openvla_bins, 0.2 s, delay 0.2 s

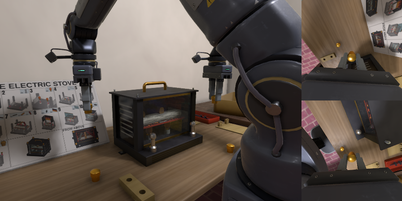R 249 -13 682, 0 98 18, -32 -17 93, 26. L -195 15 544, 1 98 18, -20 -17 96, 26. Base. Camera 311, -1 -98 -18

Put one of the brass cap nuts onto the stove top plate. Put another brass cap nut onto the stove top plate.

109 105 146 128 66 117 0 136 104 152 127 57 115 0 128 128 128
